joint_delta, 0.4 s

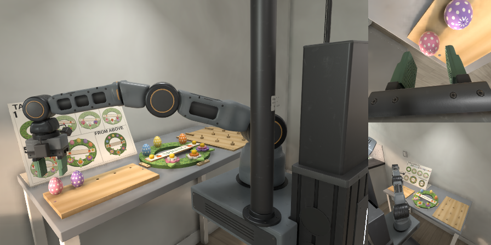R joints -57 63 34 0 84 90, 404 531 80, 0 0 -100, -54 -84 0, 48. Torso joints 454. Base. Camera -385 625 347, 78 -58 -21, -61 -79 -6

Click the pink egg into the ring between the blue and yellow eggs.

R501513524500463499501 B500500500
